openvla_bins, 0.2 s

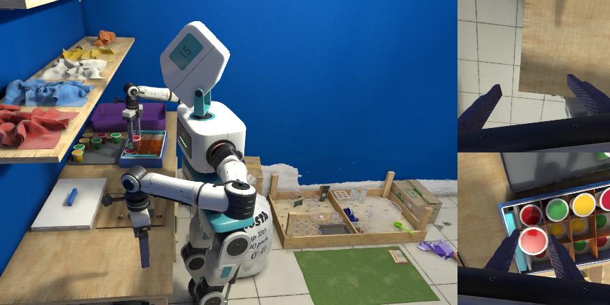R -496 -80 1825, -6 88 47, 27 -44 86, 56. L -275 302 1093, -5 88 47, -37 -45 81, 128. Base. Camera 956, 5 -88 -47

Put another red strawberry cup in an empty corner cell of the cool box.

165 128 132 127 142 134 107 128 128 128 128 128 128 255 128 128 128
